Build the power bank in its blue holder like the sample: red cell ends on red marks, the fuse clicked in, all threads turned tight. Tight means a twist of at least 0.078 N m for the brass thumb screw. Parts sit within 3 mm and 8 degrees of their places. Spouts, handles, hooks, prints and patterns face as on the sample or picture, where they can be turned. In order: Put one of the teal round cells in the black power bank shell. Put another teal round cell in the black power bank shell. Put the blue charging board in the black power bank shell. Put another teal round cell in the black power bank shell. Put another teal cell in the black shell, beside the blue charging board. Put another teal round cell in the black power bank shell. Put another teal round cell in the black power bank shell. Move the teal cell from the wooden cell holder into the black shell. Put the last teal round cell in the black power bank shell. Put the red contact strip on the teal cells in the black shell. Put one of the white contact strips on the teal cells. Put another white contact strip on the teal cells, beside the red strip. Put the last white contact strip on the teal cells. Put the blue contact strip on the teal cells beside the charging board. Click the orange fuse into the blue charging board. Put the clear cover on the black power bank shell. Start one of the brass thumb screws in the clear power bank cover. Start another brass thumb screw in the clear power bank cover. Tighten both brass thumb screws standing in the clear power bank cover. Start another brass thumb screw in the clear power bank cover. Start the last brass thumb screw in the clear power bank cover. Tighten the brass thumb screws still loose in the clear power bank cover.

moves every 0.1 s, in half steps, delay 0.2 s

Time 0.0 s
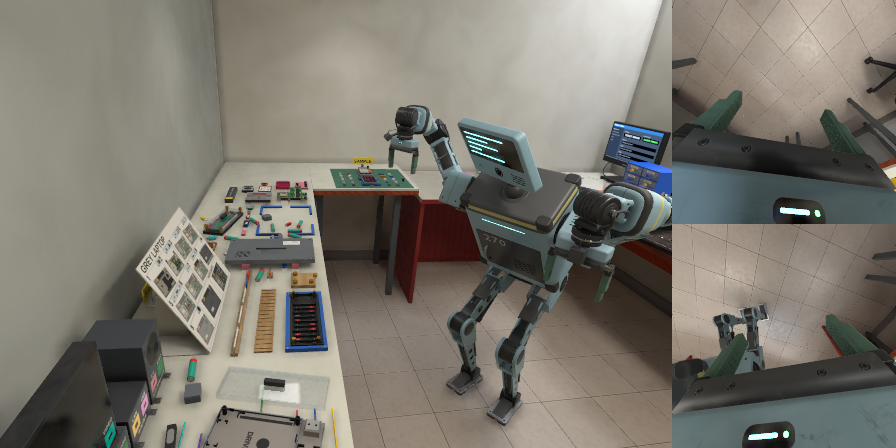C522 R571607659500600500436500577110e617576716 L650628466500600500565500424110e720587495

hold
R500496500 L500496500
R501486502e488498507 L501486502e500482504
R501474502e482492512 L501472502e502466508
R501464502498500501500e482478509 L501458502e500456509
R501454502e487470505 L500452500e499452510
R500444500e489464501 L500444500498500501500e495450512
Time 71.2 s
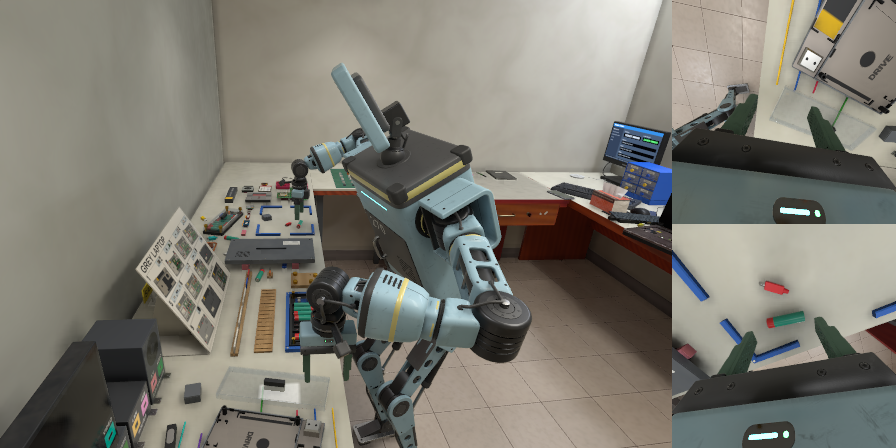C522 R466669674500600500511500599082e535580680 L500657417500600500400500491071e574606398

R504534503500502500500
R503534501
R500528500
R500520500
R501514502
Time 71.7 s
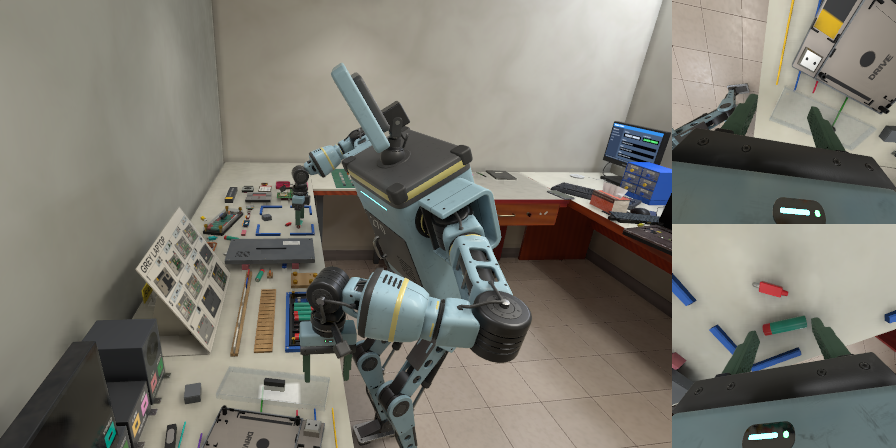C522 R466676674500600500512500599074e532581681 L500657417500600500400500491071e574606398

R500508500
hold
R500500500
hold
R500500500500500500487
R500500500
hold
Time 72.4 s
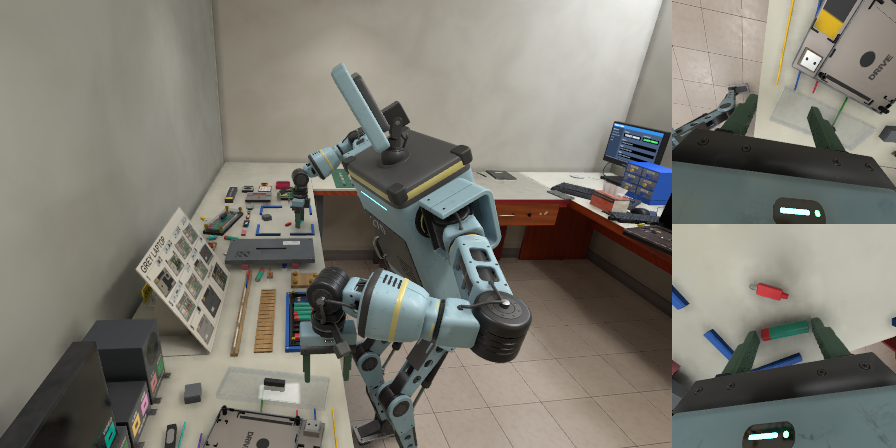C522 R466678674500600500512500599074e531582681 L500657417500600500400500491071e574606398

hold
R500498500
R500486500
R500472500
R501456493500498500500e522494499
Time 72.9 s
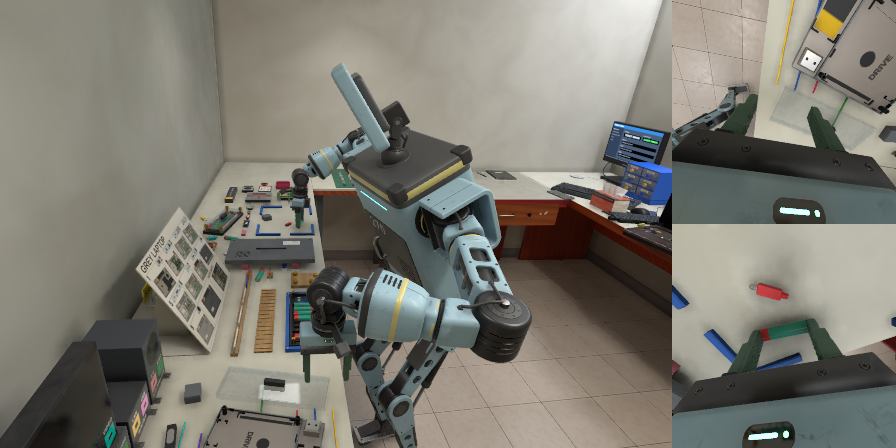C522 R466677674500600500512500599063e531581681 L500657417500600500400500491071e574606398

R499442478500494500500e524494498
R496440443500484500500e512490498
R492450405500474500500e490494499
R489468383500466500500e466504500
R488488372499464498500e445518503
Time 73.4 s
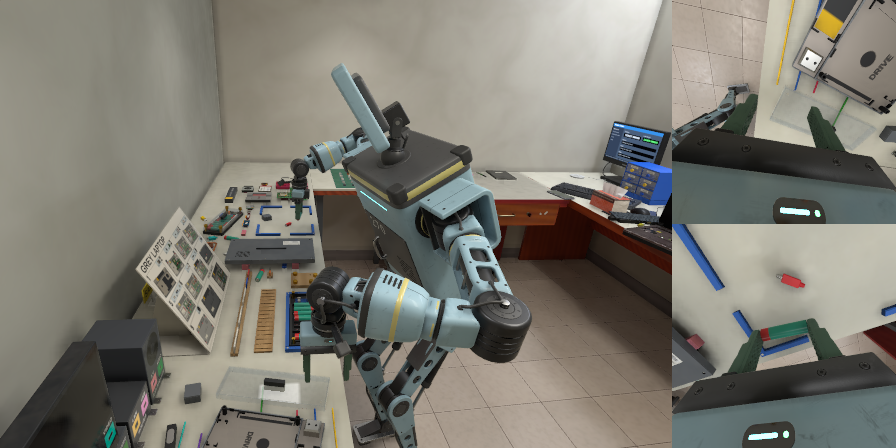C522 R465663662499600500501500600063e534579680 L500657417500600500400500491071e574606398

R488498368499464498500e425528500
R490502367500464500500e413534495
R491502369500464500500e402538487
R488500368498464501500e393544478
R491500369497464499500
